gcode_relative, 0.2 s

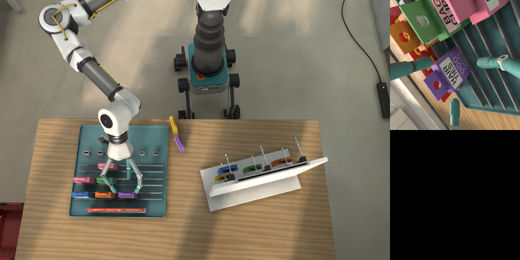R 746 -399 74, 64 -6 -77, -30 90 -32, 73, tips 0 -43 199, 37 21 199, -38 22 200. Base. Camera 890 -166 1139, -30 3 -95, 10 100 0

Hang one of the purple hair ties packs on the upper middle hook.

G91 G1 X8.4 Y-0.6 Z-9.6 A0.0 B-0.2 C-0.3 S73.2
